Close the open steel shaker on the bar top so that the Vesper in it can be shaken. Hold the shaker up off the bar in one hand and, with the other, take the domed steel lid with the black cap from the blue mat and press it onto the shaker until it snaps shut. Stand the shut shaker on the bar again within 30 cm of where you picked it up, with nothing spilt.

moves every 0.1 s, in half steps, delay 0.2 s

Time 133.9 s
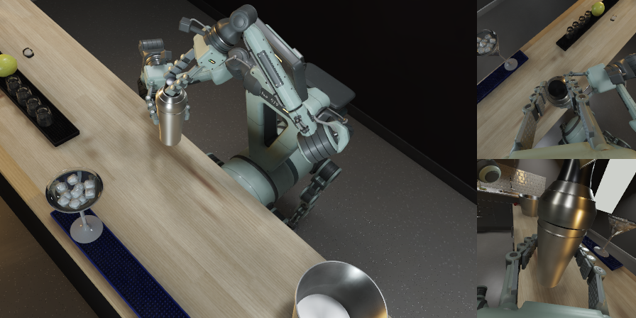C551 R487709449533518407406500467071e459774543 L488676447439579495482492598036e579684415

L500526502
L501536496
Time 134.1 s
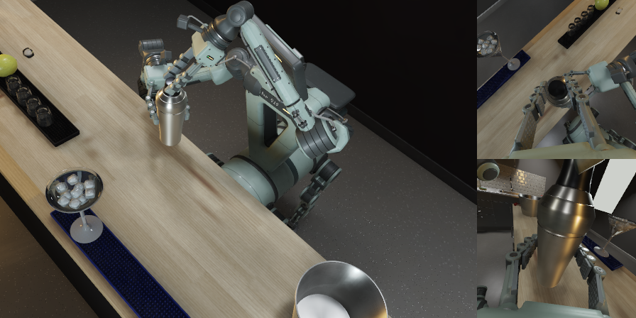C551 R487709450533517407406500467071e459775543 L487678449441580489482500598036e578682418

L500540498
L500546502501502498500
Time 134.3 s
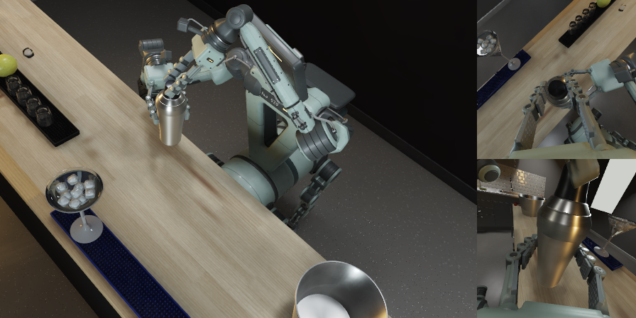C551 R487710449533518407406500467071e459775543 L487681448440580489481499598036e578684415

L500554502
L498546500
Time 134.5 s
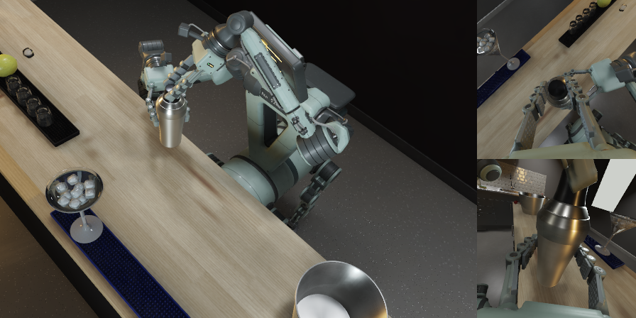C551 R487711449533519408406500467072e459775544 L487684449439579490482499598036e579686413

hold
L497532503500500492500
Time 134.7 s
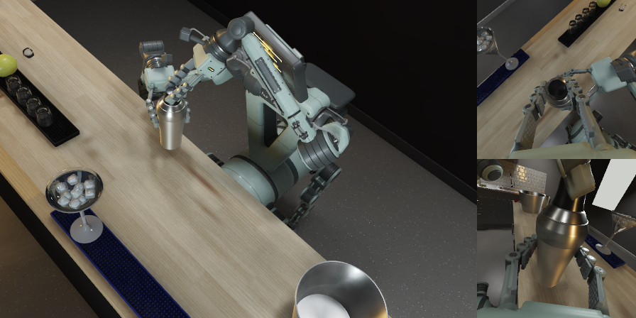C551 R487712449533520408406500466072e459775544 L488685448438578490482498598036e580687412

hold
hold
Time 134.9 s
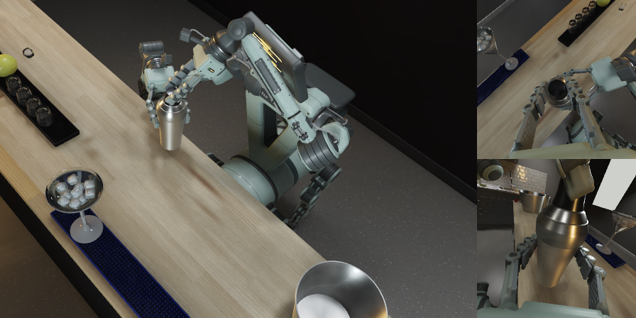C551 R487712449533520408406500466072e459775544 L487686449439578490482499598036e580687412

L497522503501500494500
L497514503499500494500
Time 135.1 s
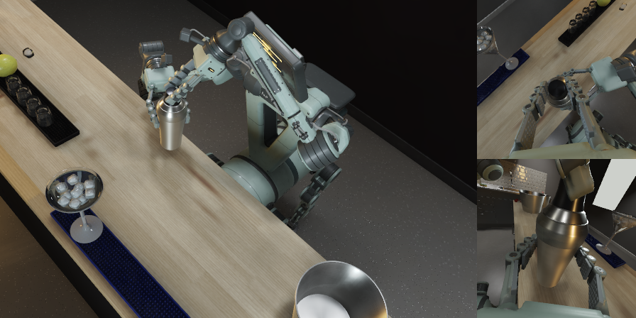C551 R487712449533520408406500466072e459775544 L488686448439578490482499598036e580687412

L495504505
L497498505497500497500
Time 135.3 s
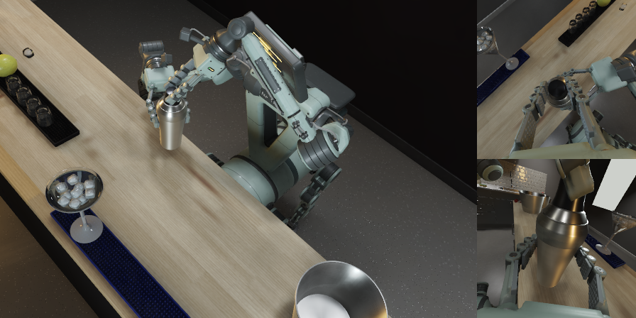C551 R487711449533520408406500466072e459775544 L487685449439578489482500598036e579686413

L497496505
L499494502
